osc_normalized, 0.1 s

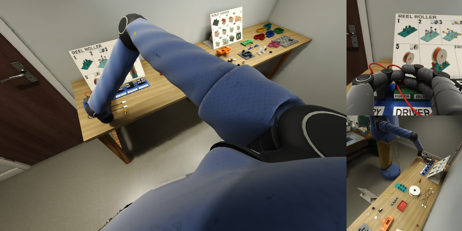R 947 86 913, 100 1 -8, 0 -100 -4, 0, tips 0 -12 159, 15 3 159, -15 10 160. Base. Camera 120 -39 1559, 50 -29 -82, -50 -87 0

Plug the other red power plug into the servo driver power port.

[-0.001, 0.000, -0.012, 0.000, 0.000, 0.000, 1.00, 0.000, 0.000, 0.000, 0.000, 0.000, 0.000, 0.000, -0.006, -0.006, 0.000, 0.000, 0.000]
